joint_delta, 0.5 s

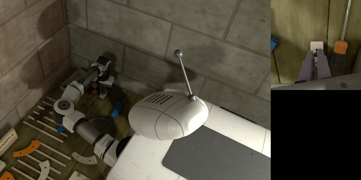R joints 1 96 95 89 -95 -85 -15, 640 -400 46, 1 1 -100, 96 27 1, 7. Torso joints 584. Base. Camera 83 434 1237, 26 -60 -76, -87 -49 9

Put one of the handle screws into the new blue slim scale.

R434522483690491505376493 B500500500
